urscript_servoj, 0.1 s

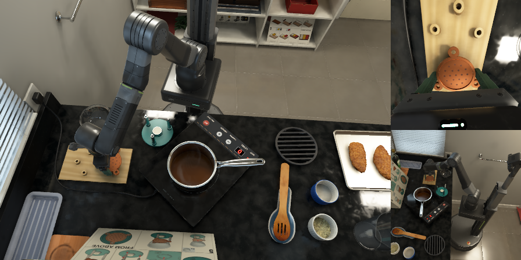R joints 14 46 74 0 60 57, 593 -197 36, 0 0 -100, -94 -34 0, 92. Torso joints 478. Base. Camera 868 199 1010, -45 -9 -89, -24 97 3
servoj([0.2377, 0.8030, 1.2904, -0.0040, 1.0447, 0.9912])
rq_move(42)
set_torso([0.478])
set_base([0.000, 0.000, 0.0000])

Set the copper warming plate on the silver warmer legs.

servoj([0.2298, 0.7380, 1.2945, -0.0035, 1.1065, 1.0292])
rq_move(66)
